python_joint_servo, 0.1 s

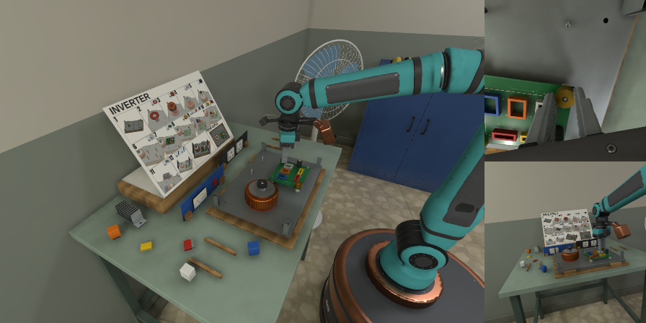R joints -26 -7 114 0 72 165, 524 228 888, 0 0 -100, 67 -75 0, 22. Base. Camera 77 818 1385, 62 -53 -58, -66 -75 -1
arm.servo_j([-0.459, -0.114, 1.991, -0.004, 1.260, 2.872])
arm.gripper.move(0.022)
base.move(0.000, 0.000, 0.000)

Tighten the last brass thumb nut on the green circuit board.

arm.servo_j([-0.458, -0.113, 1.991, -0.004, 1.261, 2.839])
arm.gripper.move(0.012)
